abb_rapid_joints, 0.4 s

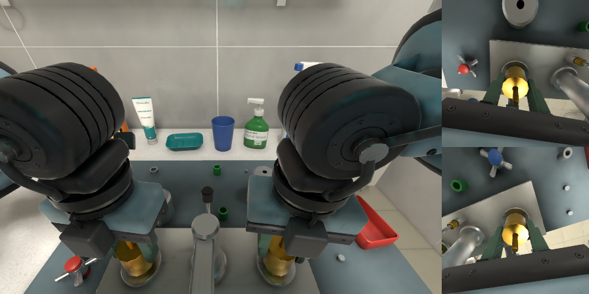R joints 156 29 -101 126 -61 79 99, 349 -86 89, 0 0 -100, -14 -99 0, 40. L joints 131 36 -75 130 -70 100 -91, 349 124 90, 1 0 -100, -13 -99 0, 40. Torso joints 352. Base. Camera 221 0 360, 82 0 -58, 0 -100 0
T_ROB_R: MoveAbsJ [155.8,29.5,-100.9,126.1,-61.3,78.7,98.6], vmax, fine, tool0;
T_ROB_R: g_MoveTo 40.4;
T_ROB_L: MoveAbsJ [131.5,36.5,-75.4,129.8,-70.1,100.1,-91.0], vmax, fine, tool0;
T_ROB_L: g_MoveTo 40.3;
Set_torso [352.3];
Set_base [0.0,0.0,0.0];

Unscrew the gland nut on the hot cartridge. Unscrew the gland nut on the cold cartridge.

T_ROB_R: MoveAbsJ [147.7,30.2,-92.7,125.8,-64.9,85.4,50.4], vmax, fine, tool0;
T_ROB_R: g_MoveTo 31.3;
T_ROB_L: MoveAbsJ [136.9,37.3,-81.2,129.8,-68.5,95.8,-41.6], vmax, fine, tool0;
T_ROB_L: g_MoveTo 31.3;
